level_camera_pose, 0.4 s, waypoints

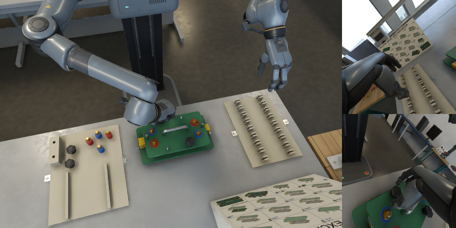R -24 707 405, -1 100 1, 69 0 72, 28, tips 17 16 123, 26 77 125, 6 44 75, -13 40 67. L 343 563 482, 4 98 -18, -25 18 95, 67, tips 16 -5 124, 27 -88 125, 6 -88 125, -13 -40 67. Base. Camera 803, 1 86 52, 100 -2 0
R494677351499600501569500572028t500500500i500500500m500500500r500500500 L586641371504598482475518595067t500500500i500500500m500500500r500500500 B500500500

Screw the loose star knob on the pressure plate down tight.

R494677351500600500572500570025t500503500i500497500 L586641371504598483475518595067
